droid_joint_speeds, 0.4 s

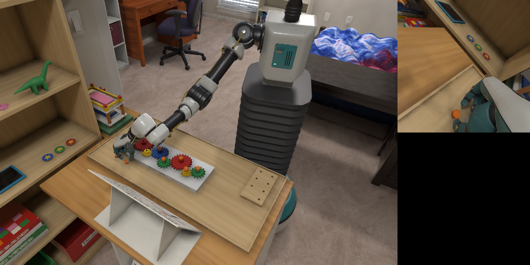R joints 39 27 53 -14 -81 75, 514 -578 41, 0 0 -100, 3 -100 0, 16, tips 15 25 124, 15 68 126, 6 43 74, -10 40 66, -21 39 59. Torso joints 330. Base. Camera 1215 -57 886, -73 -20 -65, -28 96 1

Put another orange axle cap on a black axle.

[0.00, -0.02, -0.10, -0.02, 0.09, 0.04, 0.94, 0.001, 0.010, 0.000, 0.002, -0.016, 0.000, 0.000, 0.000, 0.000, 0.000, 0.000, 0.000, 0.000, 0.000, 0.000, 0.000, 0.000, 0.000, 0.000]
